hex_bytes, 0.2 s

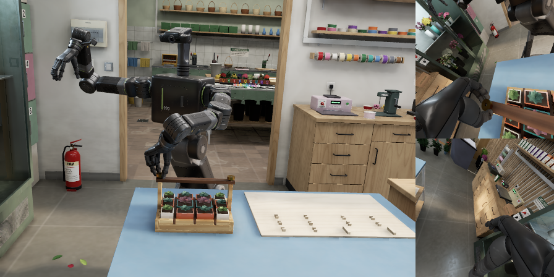R -657 211 1819, 0 100 0, -47 0 -88, 96, tips 15 -12 123, 21 106 124, 4 106 125, -13 107 122, -28 104 102. L -147 477 1281, 0 100 1, 69 0 -72, 20, tips 16 -29 124, 24 -65 125, 6 -64 124, -10 -42 56, -22 -42 51. Base. Camera 657, 1 26 97, 100 -5 0

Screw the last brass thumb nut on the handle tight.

8067FD7FD80080080000080080080080080080080080080080080080080080080080B80680780C7FF85DF197F385381880E7E48078027E7803800800800800800800800800800
